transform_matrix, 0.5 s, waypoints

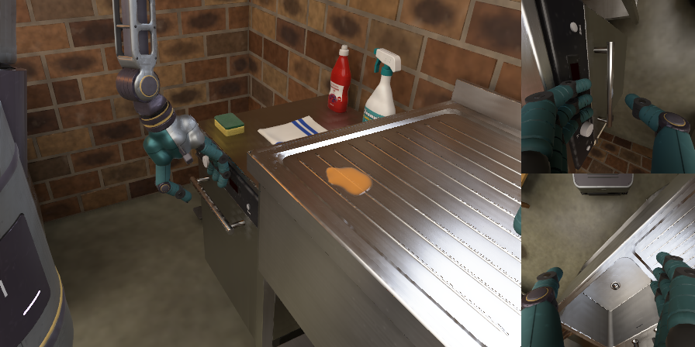R 737 44 1091, 0 0 -100, 0 100 0, 202, tips 0 -119 232, 37 116 235, 0 116 235, -37 116 235. L 97 698 654, 27 28 -92, -65 -65 -39, 73, tips 0 53 232, 37 -48 235, 0 -48 235, -37 -48 234. Camera 537 -229 1343, -23 81 -54, 96 28 2
right matrix: -1.000 0.000 -0.001 0.737 0.000 1.000 -0.003 0.044 0.001 -0.003 -1.000 1.091; gripper: 0.202; thumb: 0.000 -0.119 0.232; index: 0.037 0.116 0.235; middle: 0.000 0.116 0.235; ring: -0.037 0.116 0.235
left matrix: 0.711 -0.649 0.271 0.097 -0.703 -0.653 0.281 0.698 -0.005 -0.390 -0.921 0.654; gripper: 0.073; thumb: 0.000 0.053 0.232; index: 0.037 -0.048 0.235; middle: 0.000 -0.048 0.235; ring: -0.037 -0.048 0.234

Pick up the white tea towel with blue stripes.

right matrix: -1.000 -0.001 0.000 0.737 -0.001 1.000 -0.001 0.044 0.000 -0.001 -1.000 1.091
left matrix: 0.708 -0.681 0.187 0.112 -0.706 -0.684 0.181 0.720 0.005 -0.260 -0.966 0.771; gripper: 0.067; thumb: 0.000 0.050 0.232; index: 0.037 -0.046 0.235; middle: 0.000 -0.046 0.235; ring: -0.037 -0.047 0.234
